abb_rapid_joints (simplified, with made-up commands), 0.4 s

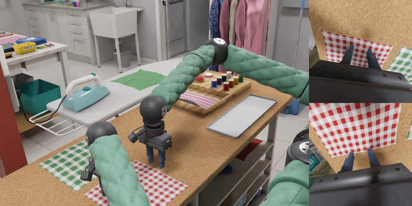R joints 110 -8 -94 93 -71 82 13, 538 371 54, 0 0 -100, 100 -7 0, 40. L joints 91 90 -76 119 97 -102 -65, 552 583 53, 0 -1 -100, 100 -7 0, 40. Torso joints 445. Base. Camera -46 1071 706, 58 -70 -42, -79 -61 -5
T_ROB_R: MoveAbsJ [109.7,-7.8,-94.1,93.0,-71.4,82.4,12.8], v10, fine, tool0;
T_ROB_R: g_MoveTo 40.1;
T_ROB_L: MoveAbsJ [90.6,90.3,-75.9,119.1,96.9,-102.3,-64.6], v10, fine, tool0;
T_ROB_L: g_MoveTo 39.9;
Set_torso [445.0];
Set_base [0.0,0.0,0.0];

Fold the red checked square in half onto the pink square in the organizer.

T_ROB_R: MoveAbsJ [108.3,-8.3,-96.5,93.5,-72.7,79.9,13.2], v100, fine, tool0;
T_ROB_L: MoveAbsJ [87.9,91.3,-77.5,120.0,94.8,-98.6,-64.7], v100, fine, tool0;
Set_torso [444.1];
Set_base [0.0,0.1,0.0];
